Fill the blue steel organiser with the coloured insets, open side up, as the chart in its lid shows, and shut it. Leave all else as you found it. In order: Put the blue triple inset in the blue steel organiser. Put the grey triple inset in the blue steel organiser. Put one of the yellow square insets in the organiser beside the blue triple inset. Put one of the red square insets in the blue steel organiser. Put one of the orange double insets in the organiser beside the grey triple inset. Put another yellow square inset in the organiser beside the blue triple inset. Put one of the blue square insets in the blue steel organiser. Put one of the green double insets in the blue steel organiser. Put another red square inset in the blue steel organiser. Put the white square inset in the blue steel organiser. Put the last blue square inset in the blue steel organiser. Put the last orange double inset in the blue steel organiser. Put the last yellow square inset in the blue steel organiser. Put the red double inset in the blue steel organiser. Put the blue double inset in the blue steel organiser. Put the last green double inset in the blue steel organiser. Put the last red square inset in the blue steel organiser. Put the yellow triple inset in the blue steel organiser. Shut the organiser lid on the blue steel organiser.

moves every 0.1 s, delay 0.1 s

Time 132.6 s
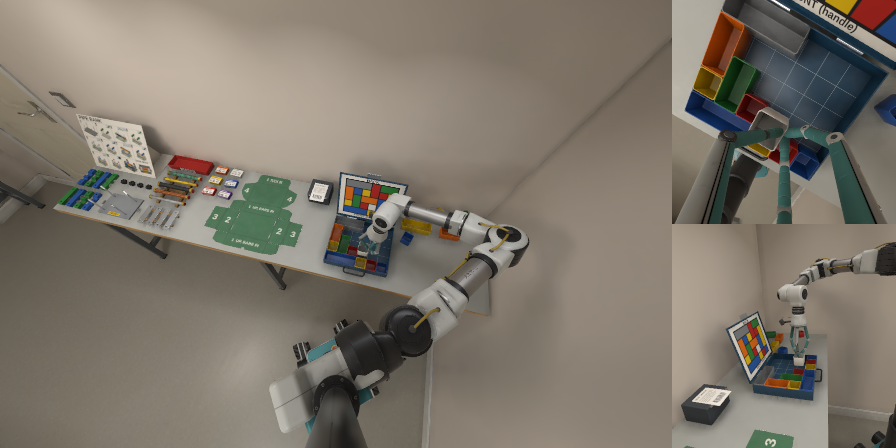C560 R535762366491600501596509475000t500493699i504503699m496503699e614662323 E475560

R500500498501499499500
R501501497501499498500
R501503497
R500505497
R500507498
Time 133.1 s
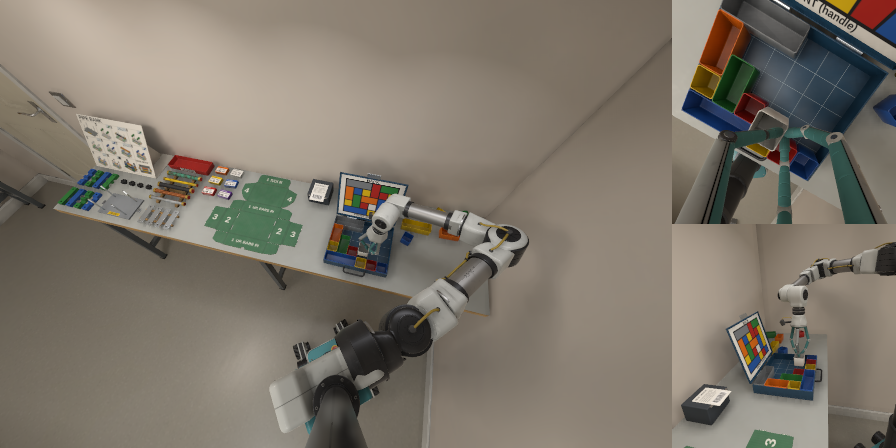C560 R535763366492600502597508475000t500493699i504503699m496503699e614662323 E475560

R500510499500500499500
R500513499
R499516499
R499519498
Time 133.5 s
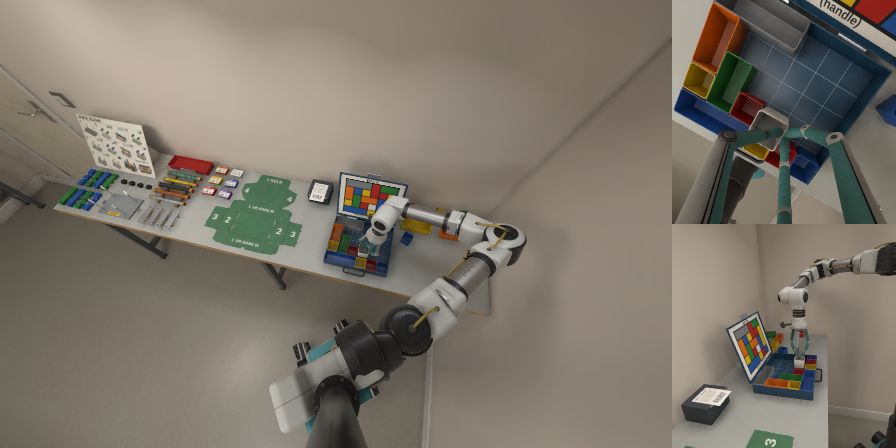C560 R535767366493600502597507476000t500493699i504503699m496503699e613663325 E475560

R498520498
R497519497
R496517496
R496512496
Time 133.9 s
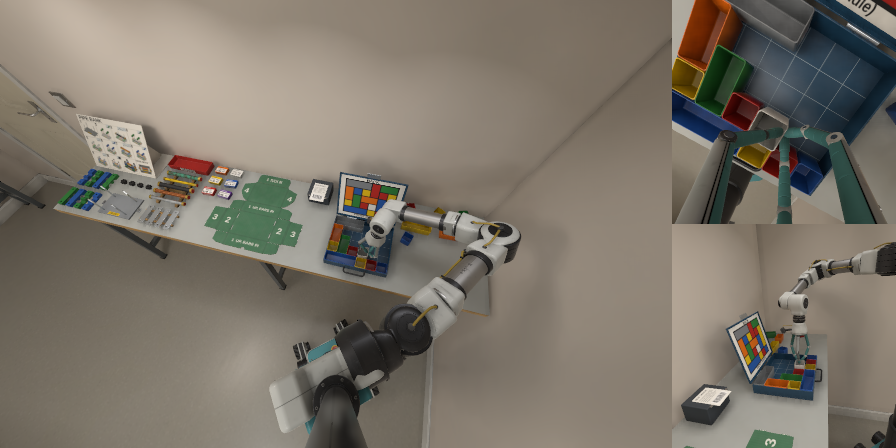C560 R535773366493600502597507476000t500493699i504503699m496503699e611664327 E475560

R497508497e498500503
R498504498e499498502
hold
hold
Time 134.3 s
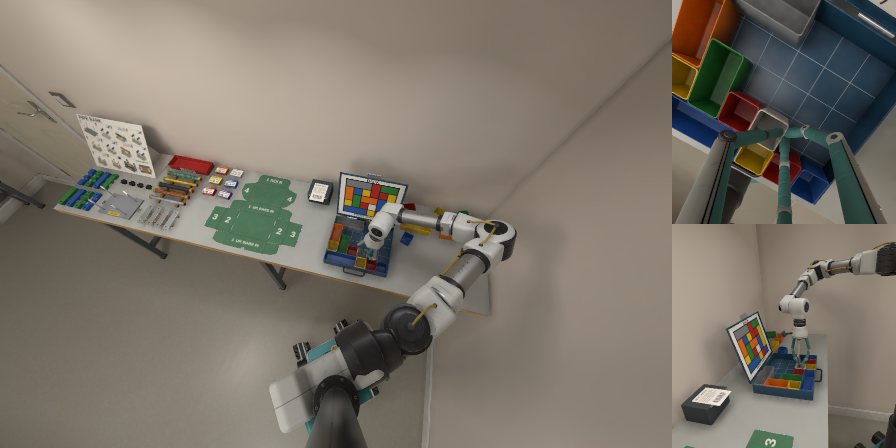C560 R534776365493600502597507475000t500493699i504503699m496503699e610664328 E475560

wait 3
Rt500508497i490494496m510494496
Rt500499500i500500501m500500501
Ri501500500m499500500
Rt500499500i501500500m499500500
Rt500498500i501500499m498500499
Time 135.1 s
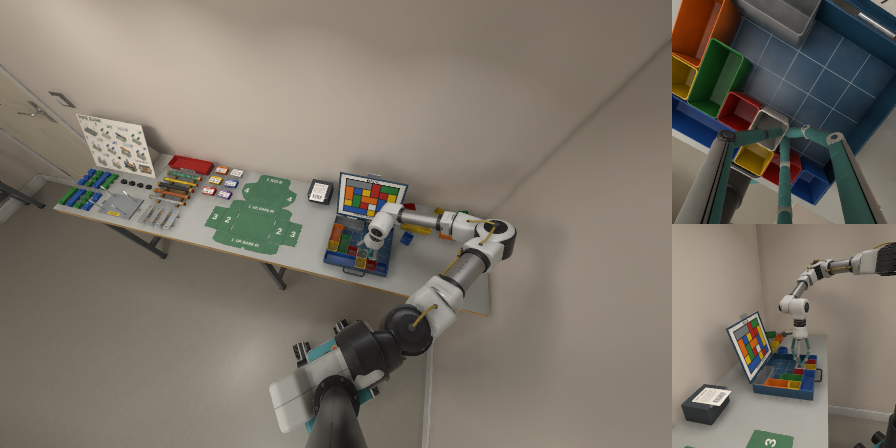C560 R534776365493600502597507475003t500491699i506505699m494505700e610663329 E475560

Ri502501499m498501499
Rt500494500i507503500m493503500
Rt500496500i507503500m493503500
Rt500497500
Ri501500500m498500500
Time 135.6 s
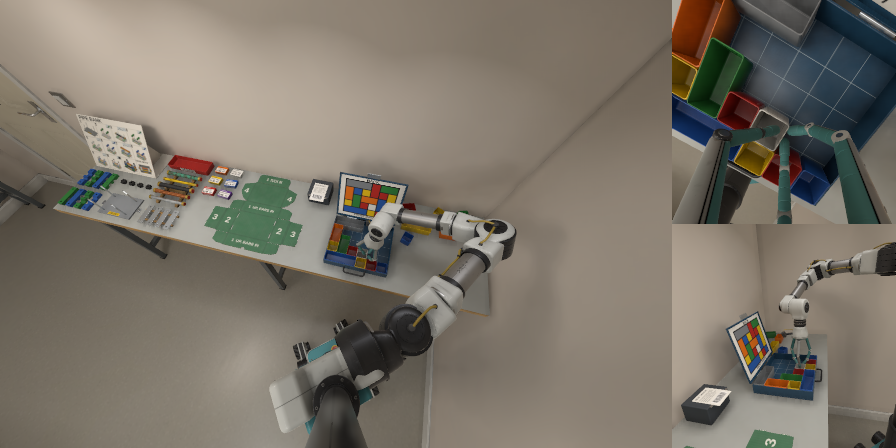C560 R534776365493600502597507476015t500485699i512507699m489507699e610663329 E475560

R500497498m498500501
R501492498
R501482498m498500501
R501468498
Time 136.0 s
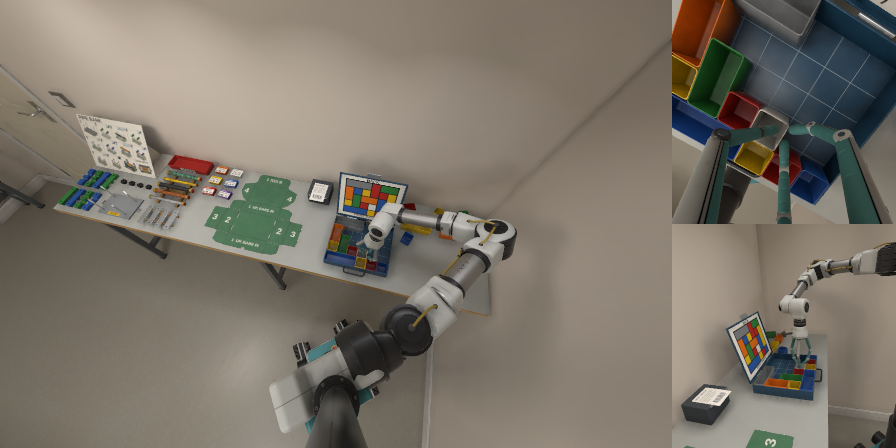C560 R534775365493600502597507475017t500485699i513508699m487508700e611663327 E475560

R511464502500502500500m500500499
R531469508500505499500m500500499
R552480515500509498500
R566489520499512498500
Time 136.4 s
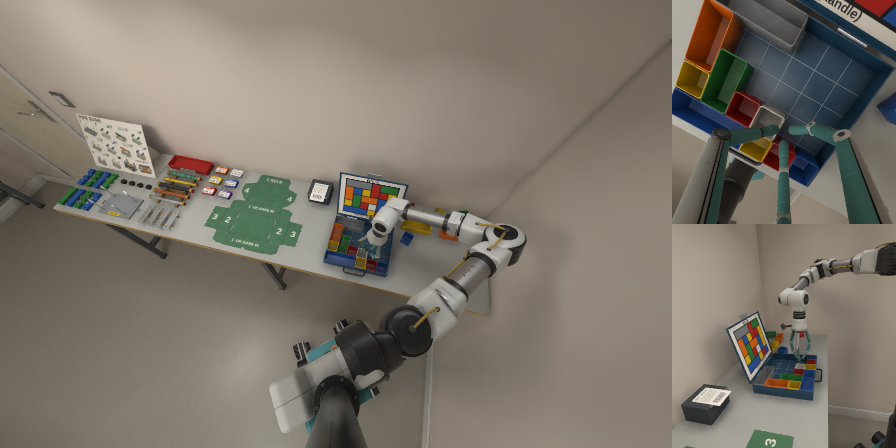C560 R538766366494600502596507474017t500485699i513508699m487507699e615662323 E475560

R573495522499513497500
R576498523499513497500
R576498523499513497500
R575498523499513497500
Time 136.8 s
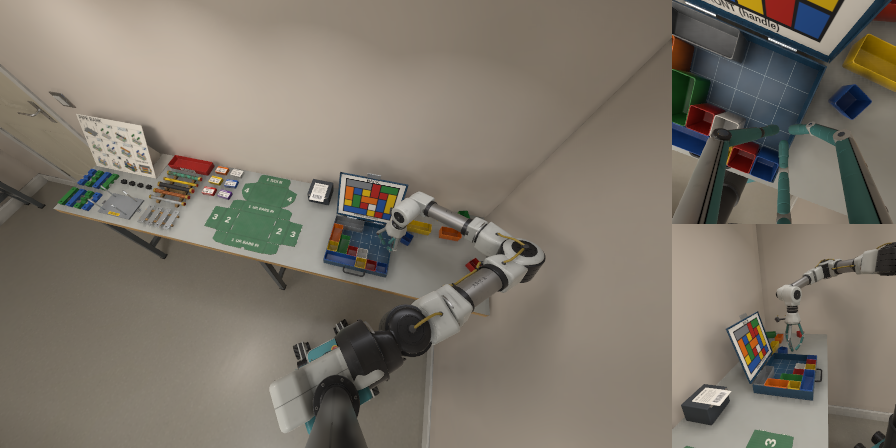C560 R563764374496600501591504459017t500485699i513508699m486507699e622662309 E475560

R568499520499513497500
R557501517500511497500e504503490
R542503512500509498500
R528505508
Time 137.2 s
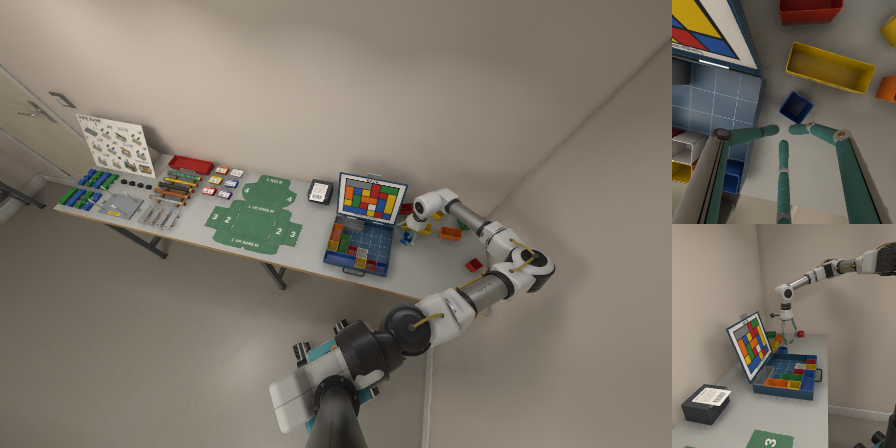C560 R582764380499600500586501449017t500485699i513508699m486507699e623662306 E475560

R517507504
R509509502
R504511500
R501512499
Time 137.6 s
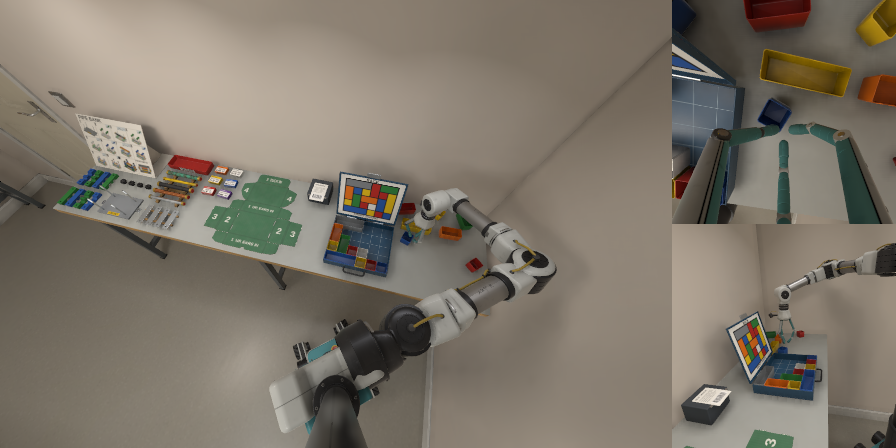C560 R590766383500600500583500445017t500485699i513508699m486507699e624662305 E475560

R500510499
hold
hold
hold
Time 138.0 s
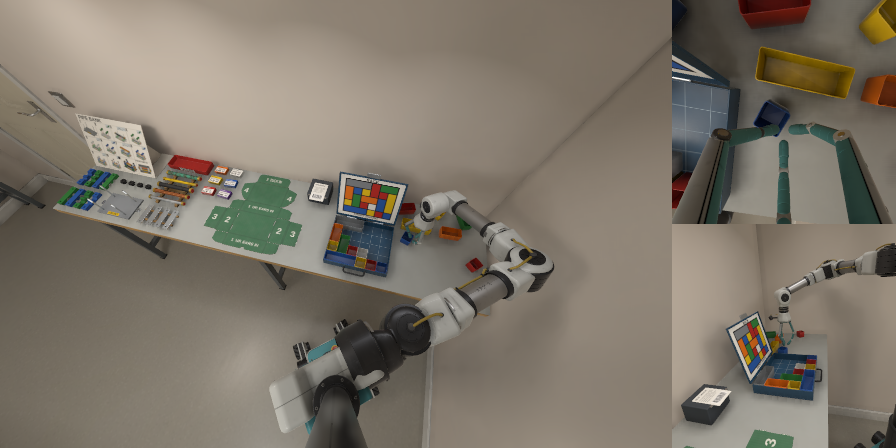C560 R590770383500600500583500445017t500485699i513508699m486507699e623663306 E475560

R499499498
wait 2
R499505498
R498511499500501500500
R498517499
